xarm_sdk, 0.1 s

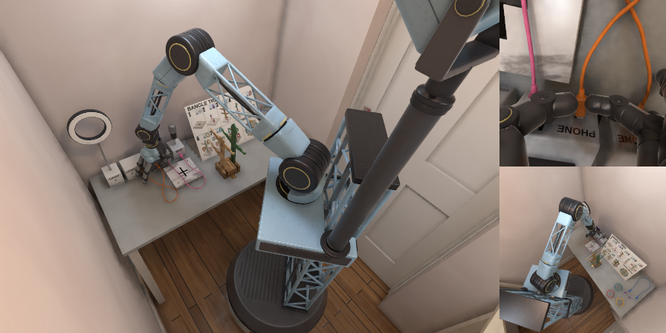R 724 -221 838, 5 -8 -100, 59 81 -3, 6, tips 0 -17 157, 30 95 176, 0 12 159, -30 97 176. Camera 182 620 1902, 6 -66 -74, -98 -16 7
arm.set_servo_cartesian([723.6, -221.1, 837.7, -178.2, 4.9, 144.1])
arm.set_gripper_position(35)
arm.move_thumb(0.0, -17.4, 156.5)
arm.move_index(30.3, 95.0, 176.3)
arm.move_middle(0.0, 12.2, 159.5)
arm.move_ring(-30.3, 97.0, 175.8)

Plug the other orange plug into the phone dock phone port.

arm.set_servo_cartesian([721.7, -219.3, 836.0, -178.1, 4.7, 144.0])
arm.set_gripper_position(0)
arm.move_thumb(0.0, -5.9, 150.4)
arm.move_index(30.3, 94.9, 176.4)
arm.move_middle(0.0, -7.6, 147.6)
arm.move_ring(-30.3, 96.6, 176.0)
